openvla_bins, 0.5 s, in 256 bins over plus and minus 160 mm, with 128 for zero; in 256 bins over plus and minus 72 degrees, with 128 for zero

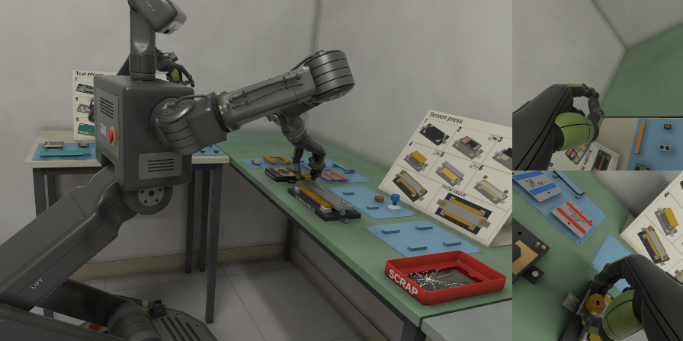R 151 16 1231, -6 96 27, 89 -7 44, 32, tips 15 24 124, 23 70 125, 7 71 125, -10 41 61, -22 40 55. L -294 -309 1579, 9 83 55, -51 52 -68, 0, tips 33 -78 94, 29 -110 121, 5 -40 64, -10 -37 59, -22 -38 55. Base. Camera 403, 8 -96 -28

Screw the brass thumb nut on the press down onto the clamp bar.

127 129 128 132 55 107 77 128 131 128 128 127 128 127 126 128 128 128 129 128 128 130 128 128 128 128 128 128 0 128 128 128 128 128 128 128 128 128 128 128 128 128 128 128 128 128 128
